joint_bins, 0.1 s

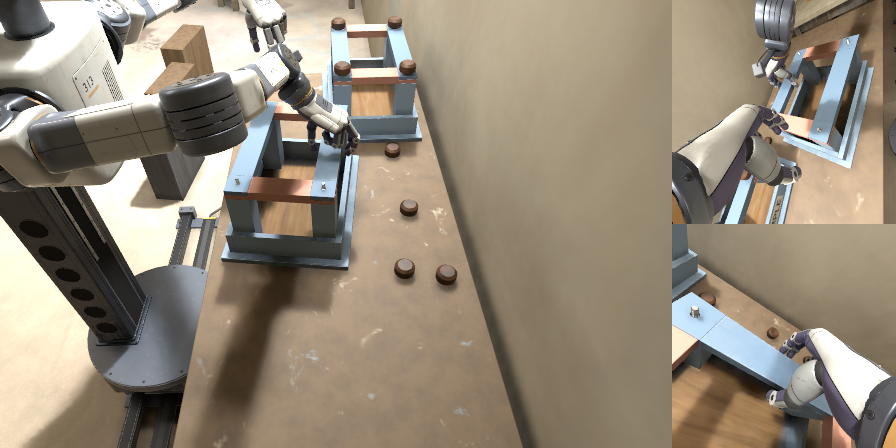R joints 106 11 -110 96 67 -75 99, 570 32 193, -1 0 -100, 99 -13 -1, 63, tips 15 8 124, 24 85 125, 7 86 125, -10 40 63, -22 39 59. L joints 57 75 -31 126 100 -80 -1, 420 260 310, 0 0 -100, -65 76 0, 63, tips 15 -8 124, 24 -86 126, 6 -86 126, -10 -40 66, -21 -39 60. Torso joints 616. Camera 560 -798 821, 2 68 -73, 100 -3 -1

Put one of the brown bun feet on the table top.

131 129 131 128 131 126 125 166 128 128 128 128 128 128 128 128 128 128 128 129 128 128 128 128 128 128 128 128 128 128 168 128 128 128 128 128 128 128 128 128 128 128 128 128 128 128 128
